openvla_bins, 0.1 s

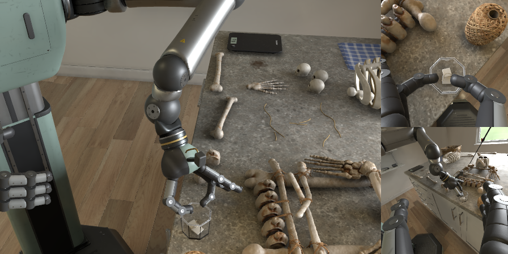R -267 52 628, 75 -19 64, 62 54 -57, 126, tips 0 -75 145, 23 74 147, 0 74 147, -23 74 147. L 16 179 866, 32 94 9, -85 33 -42, 18, tips 0 19 129, 23 -99 132, 0 -17 131, -23 -99 132. Camera 719, -1 -80 -60

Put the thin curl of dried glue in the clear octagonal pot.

128 128 128 128 128 128 255 128 128 128 128 128 128 128 128 128 128 128 128 127 119 124 128 128 128 75 128 131 128 128 128 128 128 125 128 128 128 128
